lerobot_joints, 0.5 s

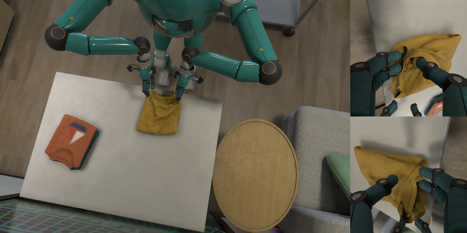R joints 114 54 -97 140 -131 76 118, 418 -64 62, 49 13 -86, -87 0 -50, 32, tips 0 -25 145, 12 24 147, -12 24 147. L joints 108 57 -90 140 -130 79 113, 422 78 63, 48 -12 -87, 87 1 49, 22, tips 0 20 145, 12 -19 146, -12 -19 146. Torso joints 404. Base. Camera 756 128 1179, -20 -4 -98, -17 98 -1
{"right_j1.pos": 114.4, "right_j2.pos": 54.4, "right_j3.pos": -97.2, "right_j4.pos": 139.6, "right_j5.pos": -131.2, "right_j6.pos": 76.0, "right_j7.pos": 118.1, "right_grip.pos": 26, "right_thumb_x.pos": 0.0, "right_thumb_y.pos": -25.4, "right_thumb_z.pos": 145.3, "right_index_x.pos": 11.5, "right_index_y.pos": 24.2, "right_index_z.pos": 146.5, "right_middle_x.pos": -11.5, "right_middle_y.pos": 24.1, "right_middle_z.pos": 146.6, "left_j1.pos": 107.7, "left_j2.pos": 57.4, "left_j3.pos": -90.0, "left_j4.pos": 139.9, "left_j5.pos": -130.2, "left_j6.pos": 79.3, "left_j7.pos": 112.6, "left_grip.pos": 17, "left_thumb_x.pos": 0.0, "left_thumb_y.pos": 20.0, "left_thumb_z.pos": 144.9, "left_index_x.pos": 11.5, "left_index_y.pos": -19.2, "left_index_z.pos": 146.0, "left_middle_x.pos": -11.5, "left_middle_y.pos": -18.9, "left_middle_z.pos": 146.1, "t1.pos": 403.5, "forward.pos": 0.0, "left.pos": 0.0, "turn_left.pos": 0.0}

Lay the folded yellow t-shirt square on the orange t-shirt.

{"right_j1.pos": 114.9, "right_j2.pos": 55.0, "right_j3.pos": -96.5, "right_j4.pos": 139.9, "right_j5.pos": -129.8, "right_j6.pos": 75.6, "right_j7.pos": 117.8, "right_grip.pos": 26, "right_thumb_x.pos": 0.0, "right_thumb_y.pos": -25.3, "right_thumb_z.pos": 145.3, "right_index_x.pos": 11.5, "right_index_y.pos": 24.0, "right_index_z.pos": 146.5, "right_middle_x.pos": -11.5, "right_middle_y.pos": 23.8, "right_middle_z.pos": 146.5, "left_j1.pos": 108.5, "left_j2.pos": 57.6, "left_j3.pos": -89.5, "left_j4.pos": 140.0, "left_j5.pos": -128.5, "left_j6.pos": 79.7, "left_j7.pos": 112.2, "left_grip.pos": 25, "left_thumb_x.pos": 0.0, "left_thumb_y.pos": 25.0, "left_thumb_z.pos": 145.9, "left_index_x.pos": 11.5, "left_index_y.pos": -24.2, "left_index_z.pos": 147.0, "left_middle_x.pos": -11.5, "left_middle_y.pos": -23.9, "left_middle_z.pos": 147.1, "t1.pos": 403.5, "forward.pos": 0.3, "left.pos": 0.0, "turn_left.pos": 0.0}
